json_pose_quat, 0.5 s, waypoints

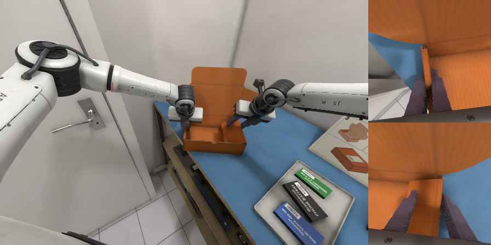R 643 -76 919, 41 23 -88, 18 -97 -17, 50. L 601 142 880, 40 8 -91, 19 -98 0, 9. Base. Camera 149 23 1333, 72 21 -67, 28 -96 0
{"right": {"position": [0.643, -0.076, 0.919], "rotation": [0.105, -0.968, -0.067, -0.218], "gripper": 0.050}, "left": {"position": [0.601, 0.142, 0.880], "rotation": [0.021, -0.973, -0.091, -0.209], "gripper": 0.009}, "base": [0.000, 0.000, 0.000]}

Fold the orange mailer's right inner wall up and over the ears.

{"right": {"position": [0.651, -0.094, 0.880], "rotation": [0.020, -0.975, -0.088, -0.205]}, "left": {"position": [0.601, 0.140, 0.878], "rotation": [0.019, -0.974, -0.091, -0.206], "gripper": 0.000}}
